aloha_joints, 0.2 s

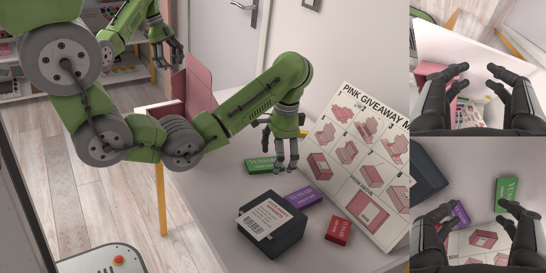R joints -1 13 39 66 109 161 37, 561 -190 843, 0 0 -100, 29 96 0, 74, tips 19 -45 146, 18 45 147, -18 44 147, -18 -45 146. L joints 37 -3 67 53 87 -151 -123, 498 393 891, 24 -29 -93, 92 37 13, 31, tips 18 24 146, 18 -23 147, -18 -24 146, -18 24 146. Torso joints 640. Base. Camera 47 -761 1434, 37 73 -58, 89 -45 2
[0.647, -0.057, 1.173, 0.931, 1.521, -2.634, -2.146, 0.25, 0.018, 0.024, 0.146, 0.018, -0.023, 0.147, -0.018, -0.024, 0.146, -0.018, 0.024, 0.146, -0.015, 0.224, 0.678, 1.148, 1.898, 2.807, 0.639, 0.59, 0.019, -0.045, 0.146, 0.018, 0.045, 0.147, -0.018, 0.044, 0.147, -0.018, -0.045, 0.146, 0.640, 0.000, 0.000, 0.000]

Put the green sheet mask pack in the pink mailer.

[0.647, -0.057, 1.174, 0.930, 1.522, -2.635, -2.146, 0.25, 0.018, 0.023, 0.147, 0.018, -0.024, 0.147, -0.018, -0.025, 0.146, -0.018, 0.024, 0.146, -0.091, 0.260, 0.621, 1.117, 2.036, 2.649, 0.854, 0.59, 0.019, -0.045, 0.146, 0.018, 0.045, 0.147, -0.018, 0.045, 0.147, -0.018, -0.045, 0.146, 0.639, 0.000, 0.000, 0.000]
